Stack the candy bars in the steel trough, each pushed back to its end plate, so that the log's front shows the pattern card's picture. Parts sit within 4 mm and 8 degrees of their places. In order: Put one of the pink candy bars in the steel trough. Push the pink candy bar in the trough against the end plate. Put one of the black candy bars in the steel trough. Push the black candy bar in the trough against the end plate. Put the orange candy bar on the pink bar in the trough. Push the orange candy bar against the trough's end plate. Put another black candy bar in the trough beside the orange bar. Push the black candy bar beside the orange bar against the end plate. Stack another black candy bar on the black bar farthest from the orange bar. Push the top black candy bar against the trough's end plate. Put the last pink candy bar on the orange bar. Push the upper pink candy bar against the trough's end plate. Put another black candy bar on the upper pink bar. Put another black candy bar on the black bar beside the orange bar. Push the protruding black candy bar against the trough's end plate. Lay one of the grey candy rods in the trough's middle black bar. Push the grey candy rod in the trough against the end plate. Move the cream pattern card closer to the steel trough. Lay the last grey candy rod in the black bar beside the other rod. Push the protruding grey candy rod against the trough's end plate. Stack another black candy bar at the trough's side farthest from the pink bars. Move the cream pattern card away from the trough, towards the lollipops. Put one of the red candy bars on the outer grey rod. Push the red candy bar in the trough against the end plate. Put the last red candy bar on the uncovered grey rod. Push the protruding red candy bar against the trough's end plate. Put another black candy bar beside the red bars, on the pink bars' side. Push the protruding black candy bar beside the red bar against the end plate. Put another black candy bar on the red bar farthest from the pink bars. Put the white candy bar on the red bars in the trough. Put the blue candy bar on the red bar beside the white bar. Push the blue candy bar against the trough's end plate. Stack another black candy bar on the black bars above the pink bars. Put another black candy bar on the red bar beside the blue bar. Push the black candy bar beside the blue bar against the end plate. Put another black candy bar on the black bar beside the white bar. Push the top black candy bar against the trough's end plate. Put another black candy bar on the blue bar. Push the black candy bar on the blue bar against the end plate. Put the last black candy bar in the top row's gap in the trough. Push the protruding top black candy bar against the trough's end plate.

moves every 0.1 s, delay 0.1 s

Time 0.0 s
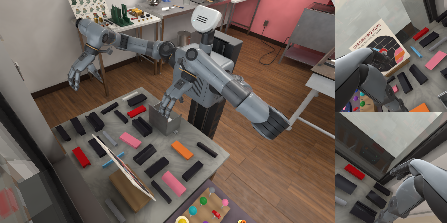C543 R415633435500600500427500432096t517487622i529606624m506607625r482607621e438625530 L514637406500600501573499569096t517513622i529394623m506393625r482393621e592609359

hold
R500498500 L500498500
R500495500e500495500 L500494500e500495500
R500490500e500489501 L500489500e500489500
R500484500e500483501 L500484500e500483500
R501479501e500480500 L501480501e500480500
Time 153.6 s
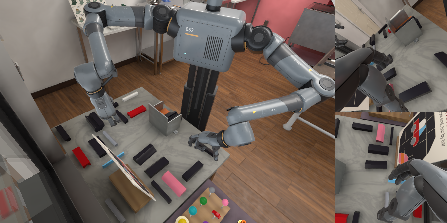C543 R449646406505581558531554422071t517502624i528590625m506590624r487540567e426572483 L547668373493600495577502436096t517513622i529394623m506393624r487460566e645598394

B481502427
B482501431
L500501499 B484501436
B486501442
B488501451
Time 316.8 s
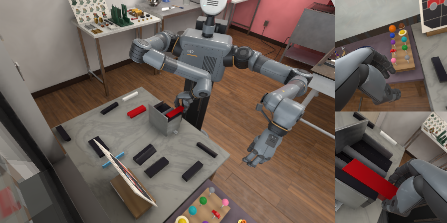C543 R531686455498600496431501572030t516523623i526569625m506570624r487542556e474603461 L590654358486597521543487589035t516479624i526427624m506428625r487459567e662618441

Rt501508498i500496499m500496499
Rt500499500i500501500m500501500
Ri500501500
Rt500499500i500502500m500502500
Rt500499500i500502500m500502500
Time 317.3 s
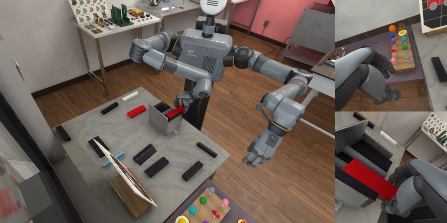C543 R530686455498600496431501572034t517520623i526571625m506571624r487542556e474603461 L590654358486597521543487589035t516479624i526427624m506428625r487459567e662618441

Rt500495500i501505500m500506500r500499502
Rr500499505
Rt500498500m500503500r500498506
Rr500499506
Rr500499505
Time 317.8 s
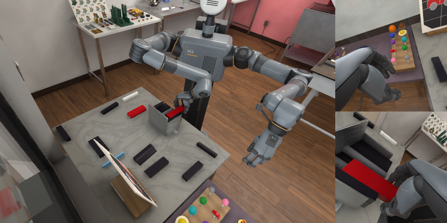C543 R530686455498600496431501572044t517516623i526576625m506577624r487540562e474603461 L590654358486597521543487589035t516479624i526427624m506428625r487459567e662618441

Rt500501500r500500504
hold
hold
R501500501
R507500507497500503500
R514500513494500506500
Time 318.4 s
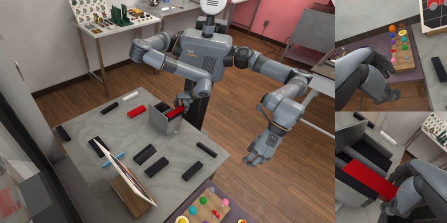C543 R531686455498600496431501572043t517517623i526576625m506576624r487540566e474603461 L590654358486597521543487589035t516479624i526427624m506428625r487459567e662618441

R518500516493500508500
R519500516493500509500
R515500510495500506500
R511499502497500502500
R510498495
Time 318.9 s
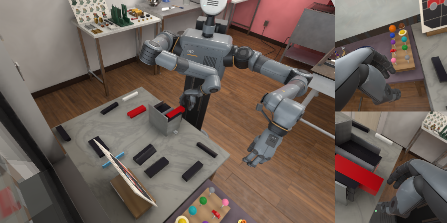C543 R539686461485598485431500572042t517517623i526576625m506576624r487540566e487603456 L590654358486597521543487589035t516479624i526427624m506428625r487459567e662618441

R511497490
R508498490
R502499492e503497500
R494499491
R488499488
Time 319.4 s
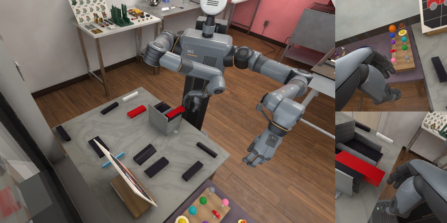C543 R543685457484597484431501572042t517517623i526576625m506576624r487540566e492603455 L590654358486597521543487589035t516479624i526427624m506428625r487459567e662618441

R484500485
R483500484
R486500487
R490500491
R495500495
